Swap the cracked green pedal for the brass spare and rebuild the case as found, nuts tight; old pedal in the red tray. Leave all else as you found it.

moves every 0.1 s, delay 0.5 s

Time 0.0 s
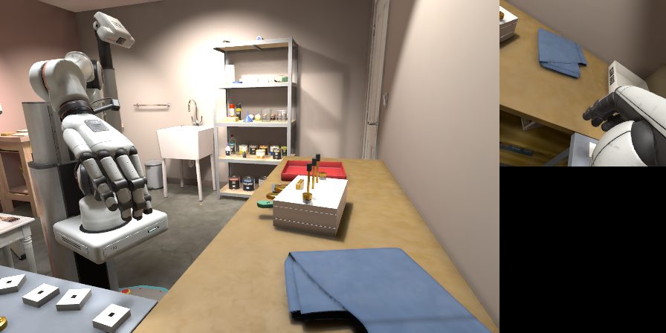C514 R429554394500600500584500446136t521485675i530648677m506649678r482650673l460647646e360479503

hold
R507497505
R519493511
R532488518
R541485524
R544483526
R545483526
R545483526
R545484527
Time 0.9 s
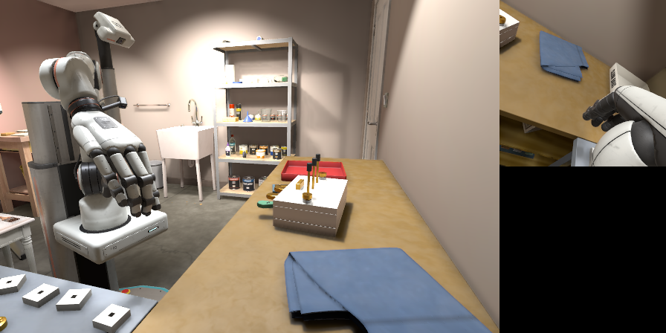C514 R434552398500600500584500446136t521484675i530648677m506649678r482650673l460647646e358479503

R544484526
R544483526
R545483526
R545484526
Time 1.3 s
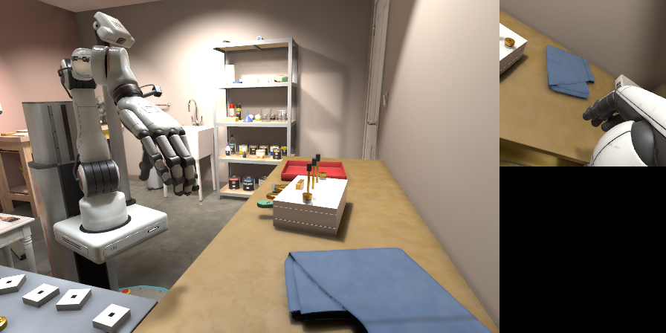C514 R454545409499600499584500445136t521484675i530648677m506649678r482650673l460647646e355479500

R544484526
R545483526
R543484525
R541485524
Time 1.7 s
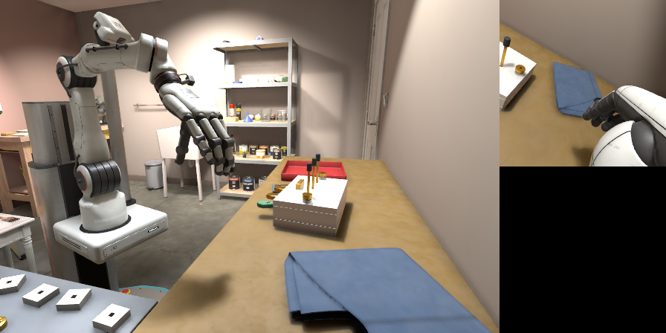C514 R474537420499600499584500445136t521484675i530648677m506649678r482650673l460647646e358478493

R533488519
R524491514
R513494508
hold
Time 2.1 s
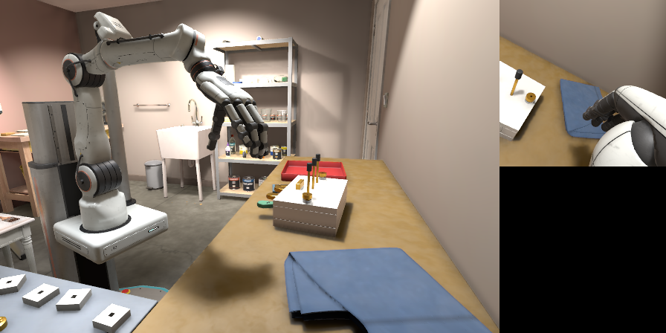C514 R494530432499600499584500445136t521484675i530648677m506649678r482650673l460647646e367477487

R499499500
hold
hold
hold
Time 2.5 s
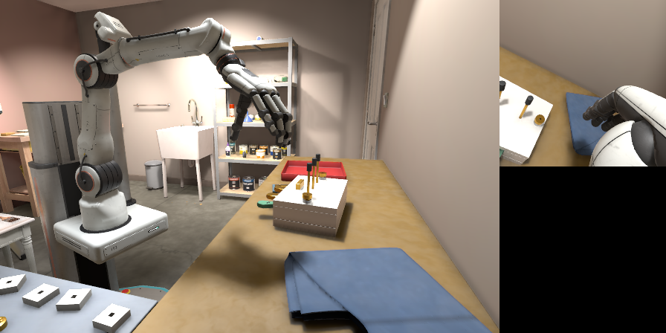C514 R507526440499600499584500446136t521484675i530648677m506649678r482650673l460647646e379478483

hold
R497498499
hold
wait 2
B501501500
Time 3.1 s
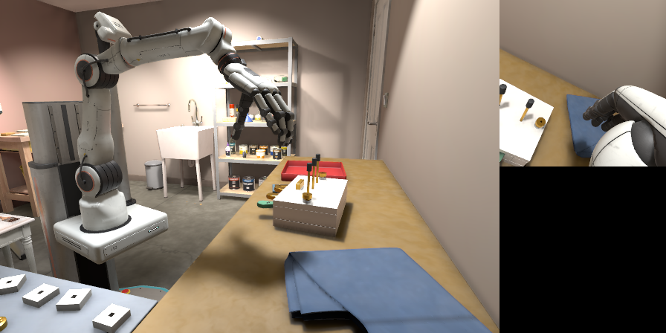C514 R508525440500600500584500446136t521484675i530648677m506649678r482650673l460647646e379478483

B505508500
B513519500
B521531500
R502501501 B527541500
B531547499
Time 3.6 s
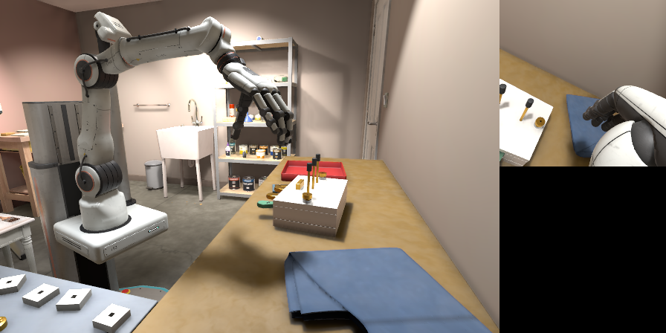C514 R508525440500600500584500446136t521484675i530648677m506649678r482650673l460647646e379478483

B532548499
B531546500
B528541500
B522532500
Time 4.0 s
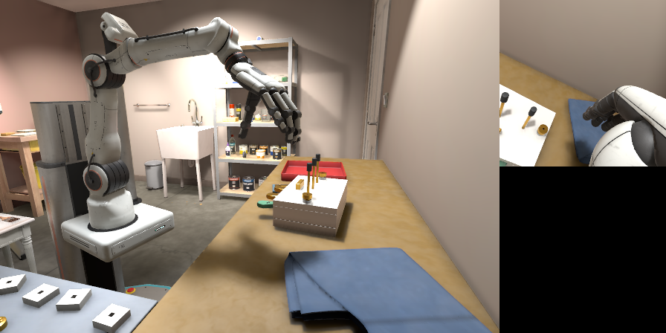C514 R515525443501600500584499446136t521484675i530648677m506649678r482650673l460647646e387478487

B514521500
hold
hold
hold
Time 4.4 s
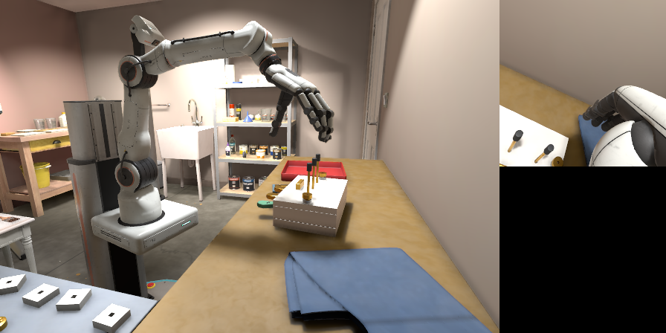C514 R539525453500600500584500446136t521484675i530648677m506649678r482650673l460647646e410478496

hold
hold
hold
hold
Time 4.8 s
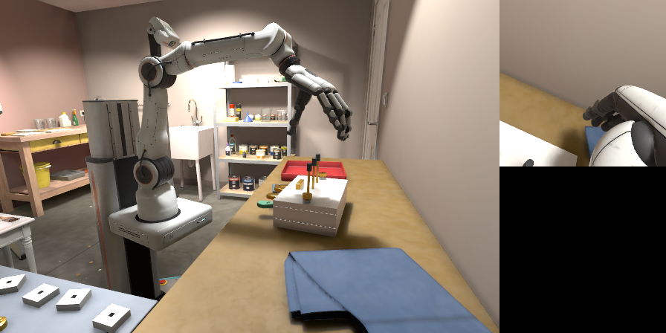C514 R550525458500600500584500446136t521484675i530648677m506649678r482650673l460647646e421478501

hold
Ri499500500m500491500r500498500
Ri496500500m500463493r500472500l501489505
Ri493500499m501429466r501427480l505450508
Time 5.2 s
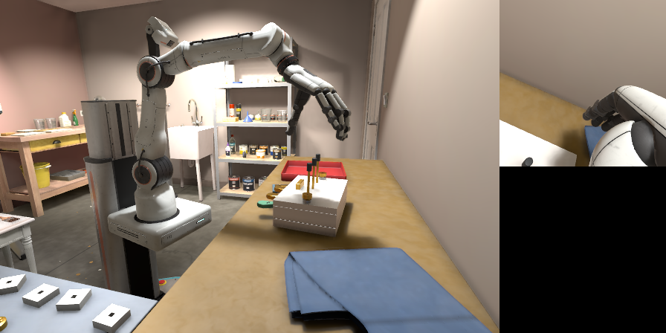C514 R549525457500600500584500446136t521484675i530648677m506649678r482650673l460647646e421478501

Ri493500499m503427436r503413438l510415480
Rm503456444r503443427l509424439
Rm502486469r503481451l507464438
Rm501497490r501499484l502495464
Rm500499492r500500497l500502488
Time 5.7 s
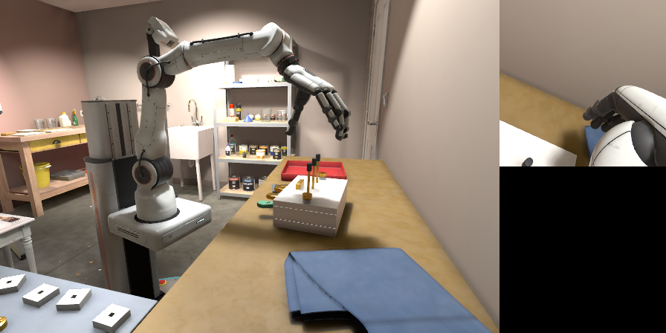C514 R549525457500600500584500446136t521485675i528648677m506635677r482642673l460645647e421478501

Rr500500497l500501494
R499500501499500501500t500504501i500489502r500501494l499501495
R501501506495499502500t500509501i500483502l500500498
R504501513490498504500t500512501i500483501
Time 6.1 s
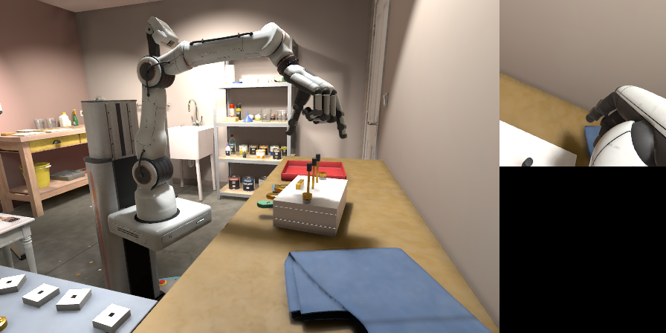C514 R549525457500600500584500445100t521484675i522648676m509563613r486556602l470553598e421478501

R506502518486497507500t500513500i500487500
R507504520484497508500t500512500i500487500
R507505520483497508500t500513500i500487500
R506504520483497508500t500513500i500487497
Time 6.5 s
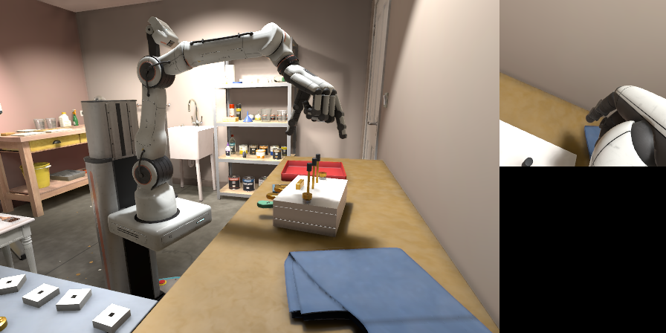C514 R549525457500600499584500446097t522485675i522646677m509562605r486556597l470556585e421478501

R506504520483497508500t500512500i500488489
R506505520483497509500t500511500i501488482
R506506520484497509500t500510496i502489483
R506506520484497508500t500510488i502490490
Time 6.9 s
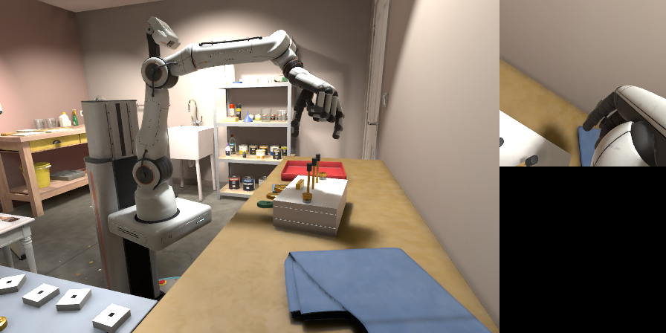C514 R551527463491598480586497449071t522501676i522624678m509562605r486557594l470556585e424479503

R506506519484497508500t501511481i501497496
R506507519483497509500t500506485i500497499
R505507519483497509500t501507490i500498500
R505507518484497508500t501503495
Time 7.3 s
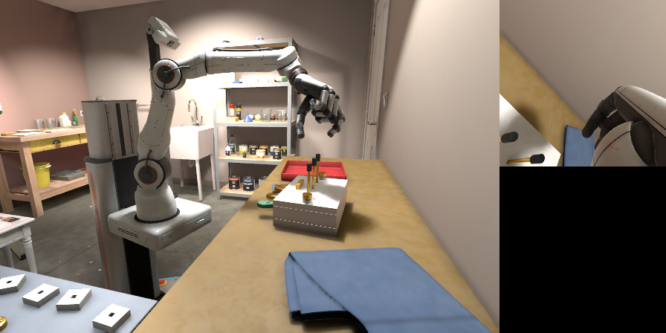C514 R554528471481587455588495454046t522516677i522606667m509562605r486557594l470555585e432481506

R505507518484497508500t501503497
R505507518483498509500t500502499
R505508519483498509500t500503500
R504511515484497508500i500498499
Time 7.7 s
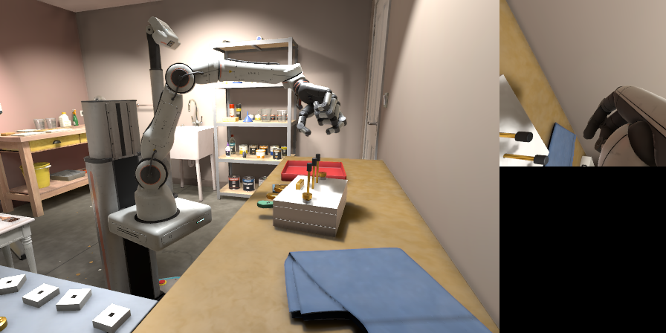C514 R557530478474570434591495459028t523530659i524598656m509562605r486557594l470555585e440484511

R501519507487498507500t501501500i500499500
R498525500491499505500t500501500i500498500
R497525494495499503500t501502500i500501500
R496519492
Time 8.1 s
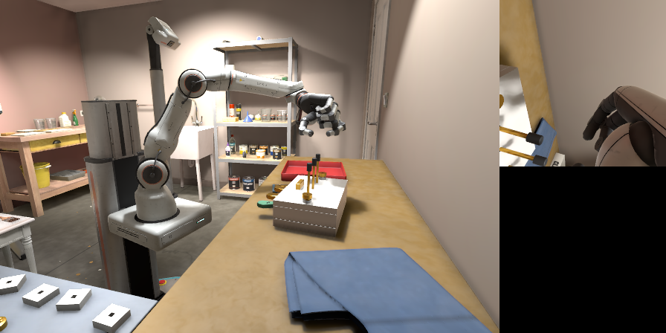C514 R560532486469548418593497464023t523534654i524596657m509562605r486557594l470555585e449488518

R497509494500500500500t500501500
hold
Ri500499500
hold
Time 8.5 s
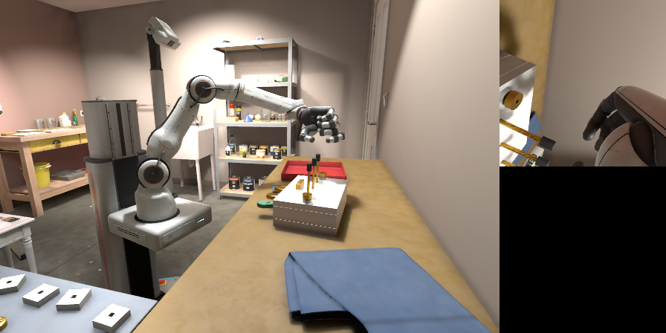C514 R561539490468528409594499467021t524536654i524595657m509562605r486557594l470555585e455493522

R498501499
R497509496
R496516494
R495518493
R496515495
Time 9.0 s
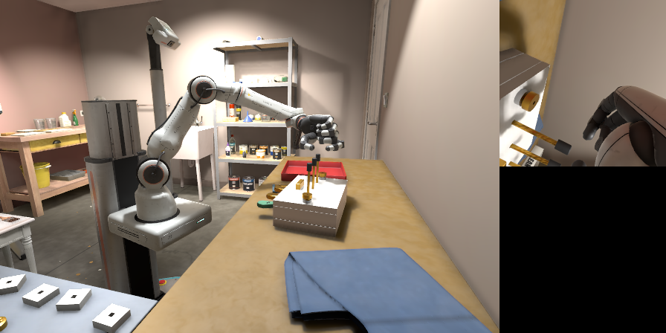C514 R560544487469526409595500467020t524538654i524596656m509562605r486557594l470555585e455493522

hold
R498501499
hold
hold
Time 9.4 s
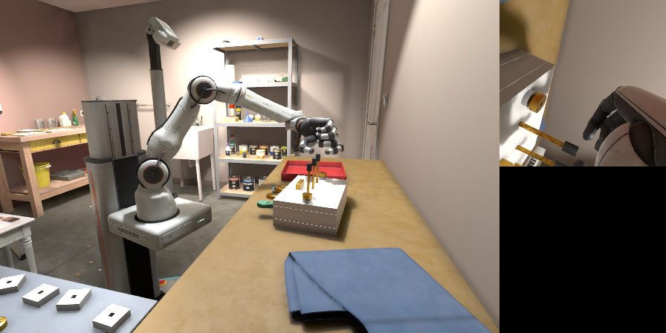C514 R560548486468526409594500467019t524538654i524595656m509562605r486557594l470555585e455493522

R499499500t500503500i500496500
Rt500504500i500495500
Rt500504500i500495500
Ri501495500
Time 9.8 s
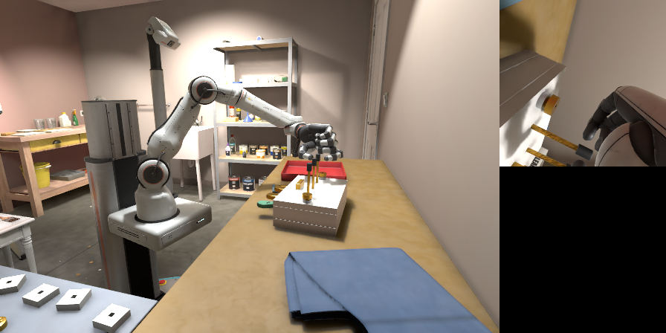C514 R559552485469526409595500467019t524538654i524595656m509562605r486557594l470555585e456493521

Rt501502500i501495500
Rt501502500i501495500
Rt500503500i500495500
Rt500503500i500495500
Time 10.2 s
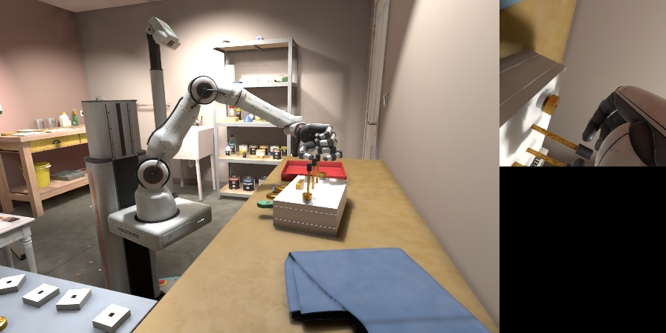C514 R559552485469526409595500467015t524541655i524592657m509561605r486557594l470555585e456493521

Rt499504500i500495500
Rt500504500i501494500
Rt500504500i501494500
Rt501500500i500497499
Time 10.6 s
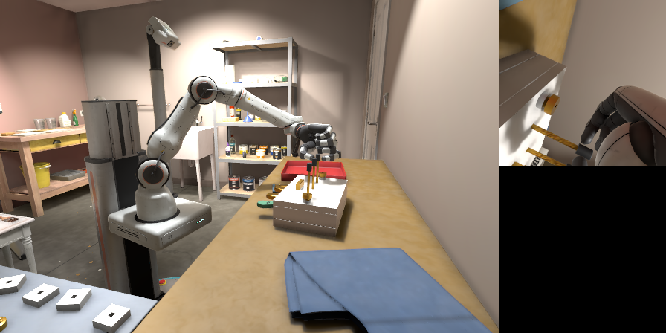C514 R559552485469526409595500467009t525543655i525587657m509561605r486557594l470555585e456493521

Rt501503498i501496497m500500499r500500499l500500499
Rt501509495i502491494m500500496r500500496l501500496
Rt501515493i502487492m500500495
Ri502487493m500500495r500500496l501501496
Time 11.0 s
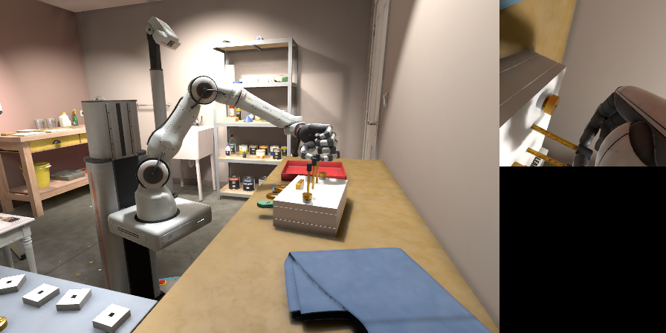C514 R559552485469526409595500467003t524547655i526581658m509561605r486557594l470555585e456493521

Rt501515494i502486493m500500495r500500496l501501496
Rt502514494m500500496r500500496
Rm500500496r500501496l500501497
Rm500500496r500501496l500501497
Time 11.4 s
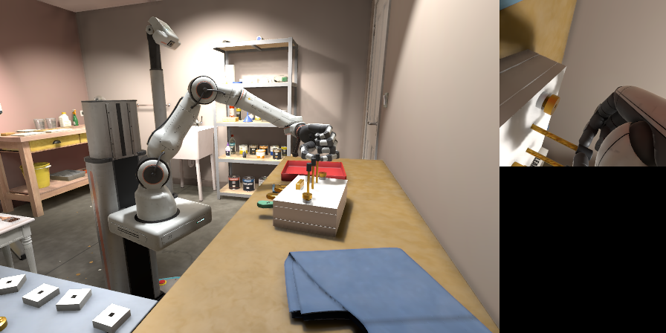C514 R559552485469526409595500467001t525548654i527579656m509562602r486557591l470556582e456493521

hold
R499495499m500500496r499501496l500501497
R499484499
R498473500m500501497r499501497l500501498
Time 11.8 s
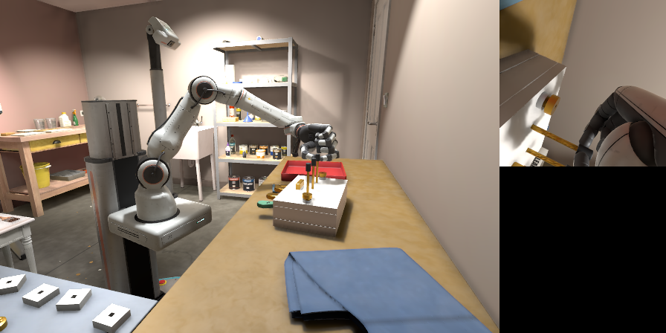C514 R559552485469526409595500467000t524549654i526579656m509562596r486557587l470557578e456493521

R498465500m500502498r500502498l500501498
R494465496502501499500
R481470483505502497500
R467478471509502495500r499502499
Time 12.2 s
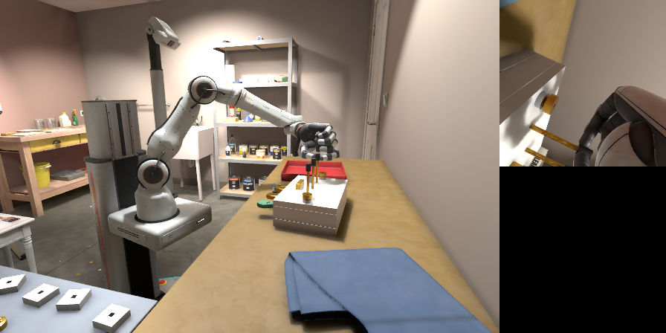C514 R559551485468526409595500467000t524549654i526579656m509562592r486558582l470558574e456493521

R459486464511502493500
R457493463512502493500
R457496462513503493500
R457495462513503493500
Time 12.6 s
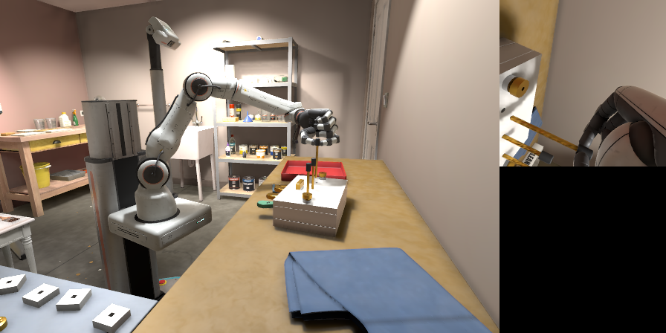C514 R557538484468528410594500467001t524549654i526579656m509564589r486560580l469559572e452490520

R457495462512503493500
R457495462512503493500
R457495462513503493500
R456496461513503493500
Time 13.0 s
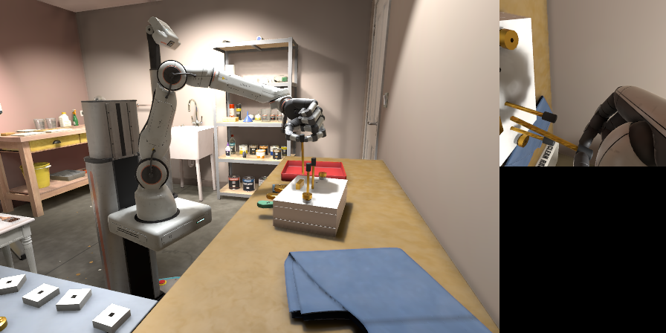C514 R540534468469546417593496464001t524549654i526579656m509564589r485561579l469559572e432481511

R458499460513503493500
R461503460513503492500
R467510459514503492500
R472516460514503492500
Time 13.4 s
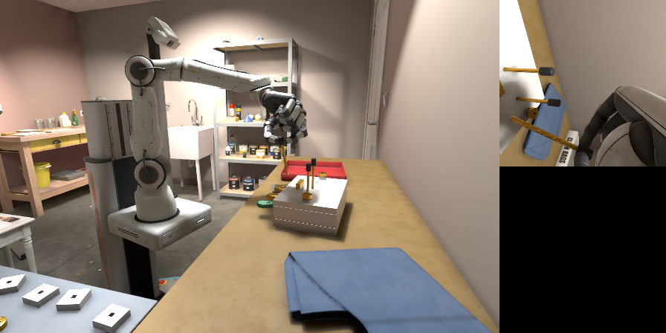C514 R521533452472564428591494459001t524549654i526579656m509564589r485561579l469559572e408477505

R478523460514503492500
R483528460515503491500
R488533460515504491500
R490535462514504491500
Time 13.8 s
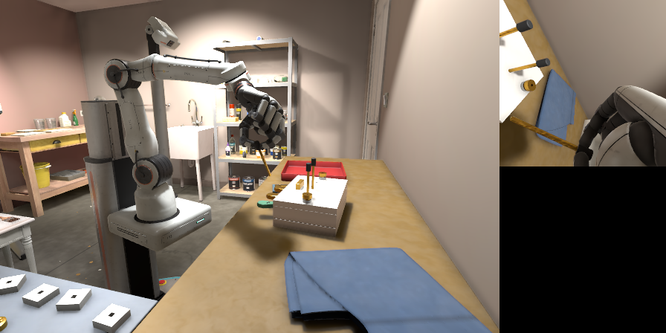C514 R504535436477580444588493454001t524549654i526579656m509564589r485561579l469559572e389479509

R491536463514503492500
R491537463514503492500
R492538461515503491500
R492539460515503490500
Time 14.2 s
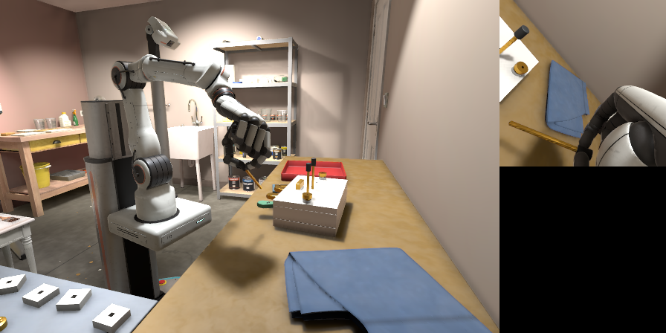C514 R496546419486593466585493448000t524549654i526578656m509564589r485561579l469559572e390480517

R491541460515504490500
R491543460516504491500
R493540467514503492500
R494538475510502493500
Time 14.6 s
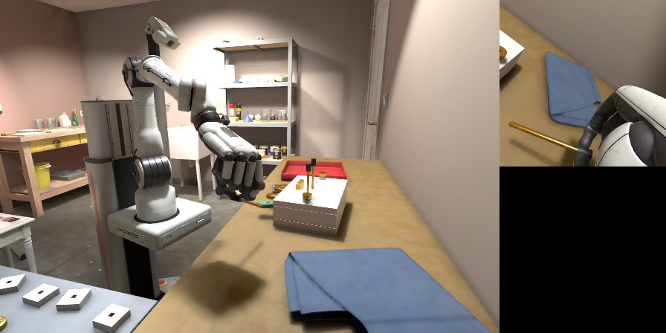C514 R492563404497599488582495443000t524549654i526578656m509564589r485561579l469559572e403478510

R497531487505501496500
R500525496
R501519501
R501517502
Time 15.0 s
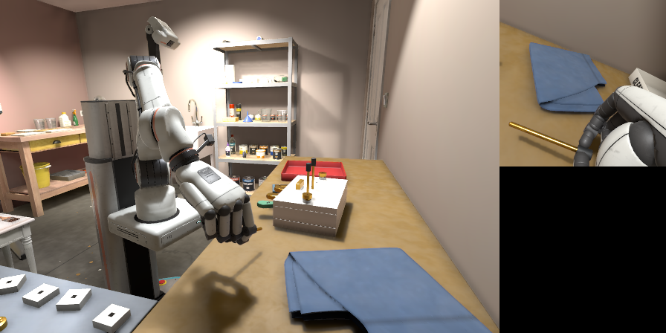C514 R489580388510599512578499438000t524549654i526578656m509564589r485561579l469559572e415479489

R500512502t501510496i502491496
R500505502t501506498i501495498m500501499
hold
Rt501508497i501492496
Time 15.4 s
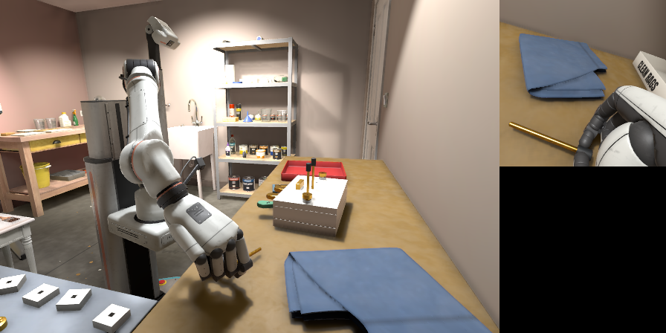C514 R488593382515597519577500437000t524549654i526578656m509564589r485561579l469559572e418484474

Rt501509496i502490495
R500499501t501510496m500499501
hold
hold
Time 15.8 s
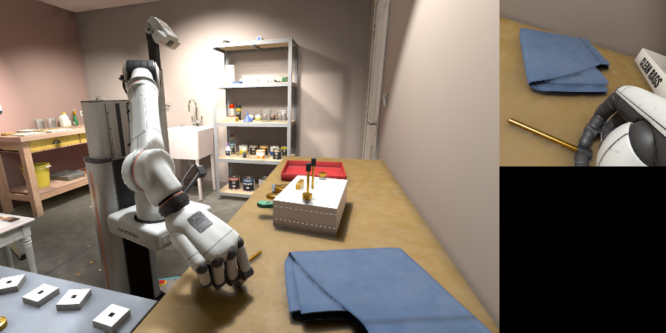C514 R488597382515597518577500436001t524549654i526579657m509564589r485561579l469559572e419484472

hold
Rt501506498i501494497
Rt500501500i500499500
Rt500499500i500501500
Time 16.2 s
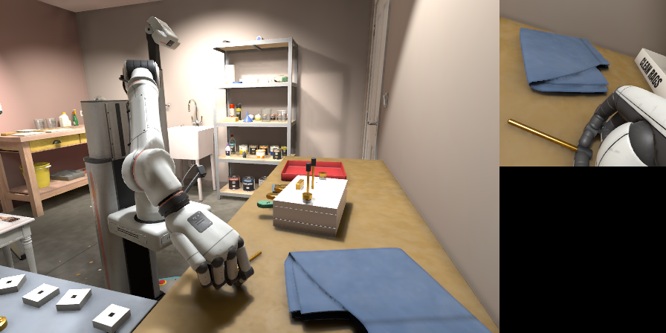C514 R488596382515597518577500436001t524550654i526579657m509564589r485561579l469559572e419484472

Rt500498500i500501500
Rt500498500i500502500
Rt500497500i500502500r501500500l499500500
Rt500492501i499510499m500499505r501498503l500498503
Rt500488501i498514499m500498510r501499505l500498505
Rt500492501m500498511r500496507l501497508
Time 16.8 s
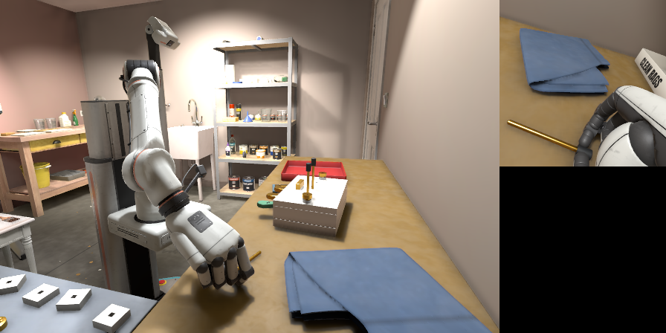C514 R488596382515597518577500437002t524549654i526580657m509564589r485561579l469559572e419484472

R499499500t500497500i499505500m500500509r499498508l501500505
Rm500500506r499500506l501500504
Rm500500504r500500506l501500502
R500494502r500500503l501500502
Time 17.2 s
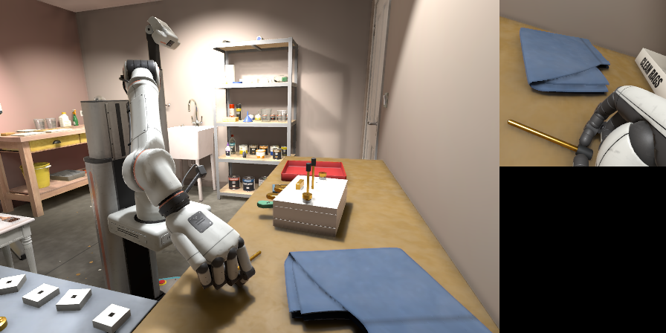C514 R488597383515597518577500437008t524545654i526584657m509563590r486560580l468559572e419484472

R502481504499500500500r500500503l501500502
R506469509496499502500r500500502l500500502
R512462519490498506500
R519460528485497508500l500499501
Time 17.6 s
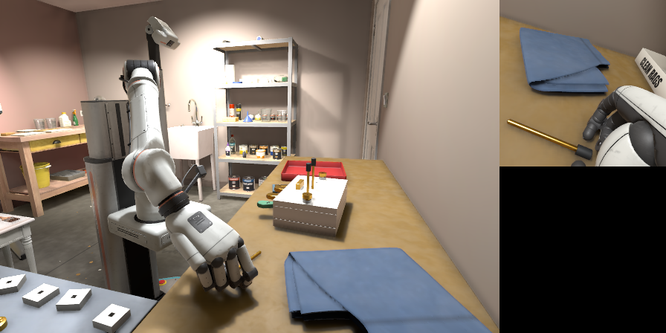C514 R488597382515597518577500437020t524537655i524595656m509562603r486557589l469557580e419484472

R521461532484496509500l501499501
R521463532484496510500
R519466528485497509500
R519468527486497508500
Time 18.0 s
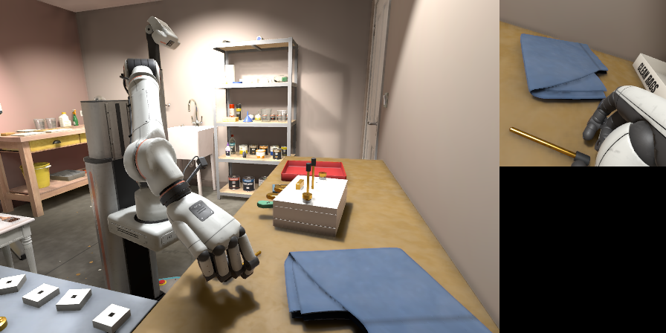C514 R489590384514598516578499437020t524537654i524595656m509561605r486557593l469557583e418482477

R518469526486497508500
R517470526486497508500
R518470527486497508500
R519470528486497509500
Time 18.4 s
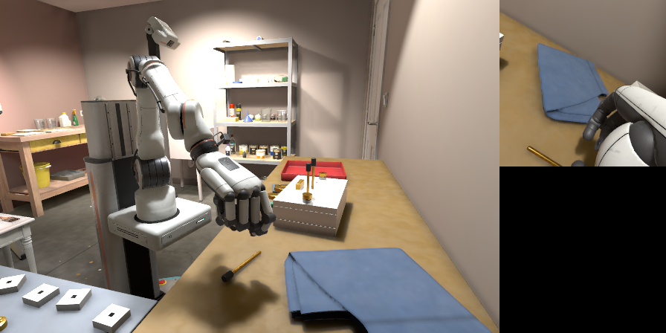C514 R497573395501600493581495441020t524537654i524595656m509561605r486557594l470556584e413478497

R521472531485497509500
R524475535484496509500
R527481538484496510500
R530486542484497510500
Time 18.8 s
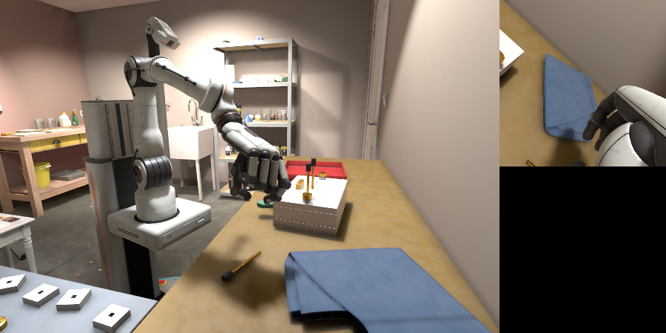C514 R505559406490595471584493446020t524537654i524595656m509561605r486557594l470556584e406477506

R532491544484497510500
R532496545485497510500
R532500546485497509500
R532502546485497509500
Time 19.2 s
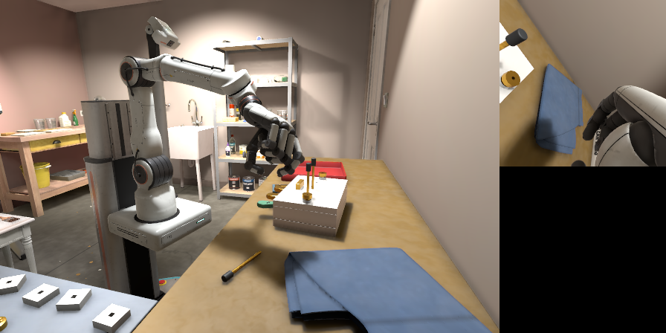C514 R514546419480584449587492452020t524537654i524595656m509561605r486557594l470556584e403477507

R532502545485497510500
R532501545485497510500
R531504543486497510500
R529509540486498509500
